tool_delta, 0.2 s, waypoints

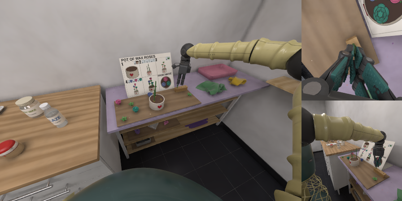R 234 424 688, -1 100 -1, 38 1 92, 5. Camera 527, 0 67 74, 100 0 0

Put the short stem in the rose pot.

R500500490500500500495
